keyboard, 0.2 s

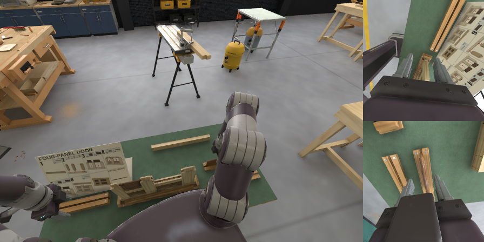R 216 809 418, -2 100 0, -22 0 97, 54. L -446 637 115, 1 100 0, -40 1 92, 54. Base. Camera 1703, 0 75 66, 100 0 0

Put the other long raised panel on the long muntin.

R> d22 f8 w6
